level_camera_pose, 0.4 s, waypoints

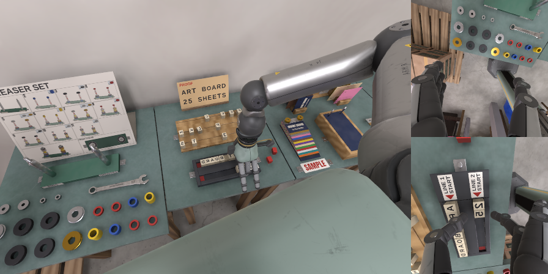R 131 636 303, 3 100 -8, 24 -8 -97, 43, tips 0 -32 145, 23 97 134, 0 29 147, -23 97 134. L -523 337 26, 0 100 0, 92 0 39, 126, tips 0 76 145, 23 -74 147, 0 -74 147, -23 -74 147. Base. Head -23 56. Camera 1513, 0 83 56, 100 0 0
R533659326503600492524492403043t500500500i500500500m500500500r500500500 L369584256500600500592500539126t500500500i500500500m500500500r500500500 B500500500 E500500

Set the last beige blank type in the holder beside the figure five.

R542658353503600492524492403044t500499500i500505495r500507494 E501500
